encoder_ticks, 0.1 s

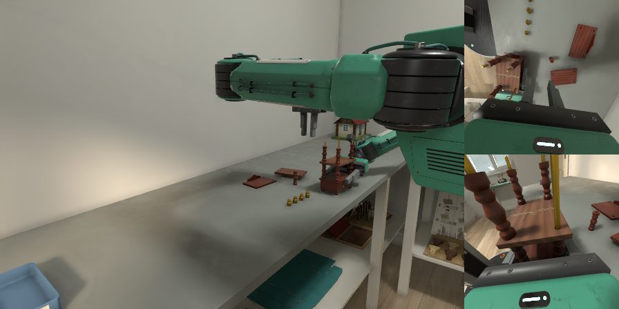R joints 72 51 -107 106 -13 38 -113, 467 -73 44, -17 95 -26, 98 17 0, 72. L joints 94 15 -88 93 94 -93 -2, 559 -23 195, 0 1 -100, 99 17 0, 26. Torso joints 554. Base. Camera -189 743 371, 83 -50 -23, -52 -85 -3
2872,2630,831,3249,1905,2480,767,72,3121,2218,1049,3108,3116,986,2027,26,554,0,0,2048

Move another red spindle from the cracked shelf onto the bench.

2862,2630,836,3244,1909,2483,758,62,3129,2175,1061,3136,3130,978,2100,26,554,0,0,2048
